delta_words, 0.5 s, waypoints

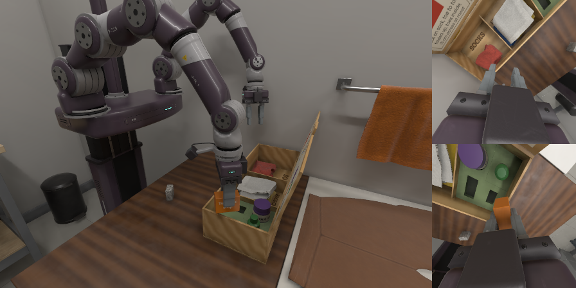R 29 353 441, 1 100 -1, 14 -1 -99, 30. L 157 258 798, 2 98 -21, -100 1 -9, 37. Base. Camera 532, 0 41 91, 100 1 0

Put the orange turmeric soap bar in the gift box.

R right 31 down 19 away 86 cw 27 close 3 L right 0
